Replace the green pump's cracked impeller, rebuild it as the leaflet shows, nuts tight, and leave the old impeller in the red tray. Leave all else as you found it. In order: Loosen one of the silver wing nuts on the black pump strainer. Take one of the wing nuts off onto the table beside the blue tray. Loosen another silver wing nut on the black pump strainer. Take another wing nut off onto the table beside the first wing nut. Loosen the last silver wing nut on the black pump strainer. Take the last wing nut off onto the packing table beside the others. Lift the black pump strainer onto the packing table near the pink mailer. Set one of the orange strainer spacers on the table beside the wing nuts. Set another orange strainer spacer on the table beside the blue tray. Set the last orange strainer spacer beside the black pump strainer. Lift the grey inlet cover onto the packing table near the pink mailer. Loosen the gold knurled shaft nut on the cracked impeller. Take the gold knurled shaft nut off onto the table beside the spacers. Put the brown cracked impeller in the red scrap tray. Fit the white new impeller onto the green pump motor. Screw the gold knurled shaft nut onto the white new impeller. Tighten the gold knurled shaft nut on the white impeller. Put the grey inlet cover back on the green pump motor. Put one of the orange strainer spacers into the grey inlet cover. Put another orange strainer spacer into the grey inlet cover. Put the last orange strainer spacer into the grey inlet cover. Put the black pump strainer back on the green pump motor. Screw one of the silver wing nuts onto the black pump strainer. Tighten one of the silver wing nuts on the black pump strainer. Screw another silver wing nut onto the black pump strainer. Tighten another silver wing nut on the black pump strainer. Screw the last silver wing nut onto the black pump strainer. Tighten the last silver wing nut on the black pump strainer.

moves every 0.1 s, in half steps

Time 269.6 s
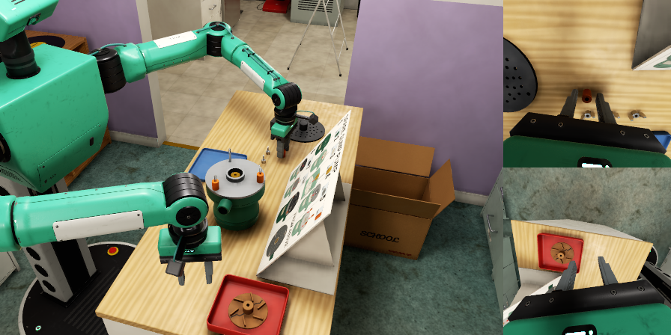C538 R473675380500600500400500493042e382615360 L528713539500600500455500411036e470643610

L498508498
hold
hold
L496498500500500500464
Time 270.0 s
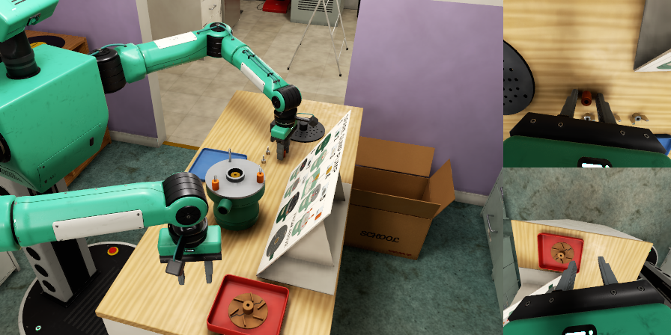C538 R473675380500600500400500493042e382615360 L528715538500600500455500411036e470643610

hold
hold
hold
hold
hold
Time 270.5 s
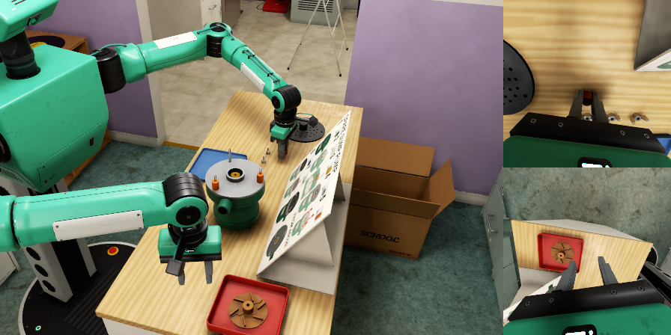C538 R473675380500600500400500493042e382615360 L528715539500600500455500411017e470643610

L498480498
L494460494
L486434484
L476418470
